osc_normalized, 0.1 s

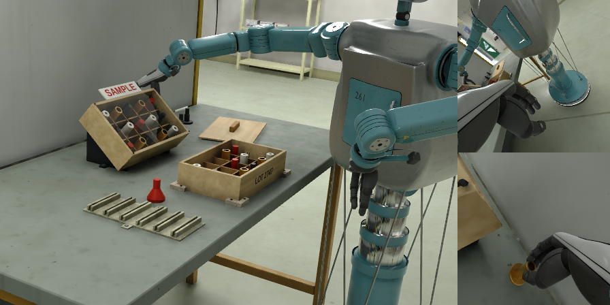R 489 -686 95, 0 0 -100, 76 -65 0, 17, tips 16 32 124, 24 64 126, 6 63 125. L 439 303 111, 0 5 -100, 53 85 4, 24, tips 15 -27 124, 24 -66 125, 6 -66 125. Base. Camera 1419 1230 628, -53 -79 -30, -84 53 8

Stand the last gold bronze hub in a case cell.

[-0.027, 0.110, 0.091, 0.004, -0.002, 0.072, 0.97, 0.000, 0.000, 0.000, 0.000, 0.000, 0.000, 0.000, 0.000, 0.000, 0.000, 0.000, 0.000, 0.000, 0.000, 0.000, 0.50, 0.000, 0.000, 0.000, 0.000, 0.000, 0.000, 0.000, 0.000, 0.000, 0.000, 0.000, 0.000]
